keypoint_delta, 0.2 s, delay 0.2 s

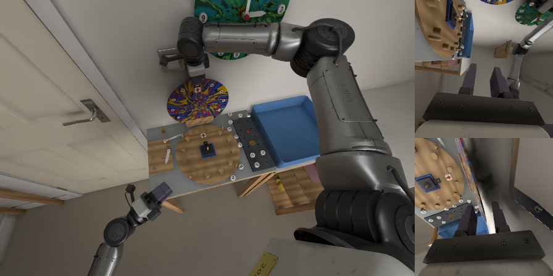R -43 381 502, 1 95 32, -23 -31 92, 32. L -145 548 113, 72 0 69, 0 -100 0, 30. Base. Head -43 59. Camera 692, 0 86 51, 100 0 0

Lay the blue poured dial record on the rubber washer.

R500522508500499504502502495 L500500500 B500500500 E500500
